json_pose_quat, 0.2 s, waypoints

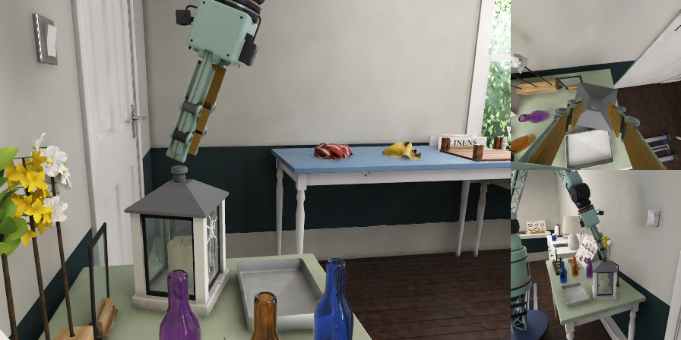R 584 -496 298, 35 -10 -93, -28 -96 0, 60. Camera 565 215 399, -15 -97 -21, -99 15 0
{"arm": {"position": [0.584, -0.496, 0.298], "rotation": [0.028, 0.973, -0.139, 0.184], "gripper": 0.060}}

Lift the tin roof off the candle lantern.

{"arm": {"position": [0.596, -0.498, 0.258], "gripper": 0.046}}
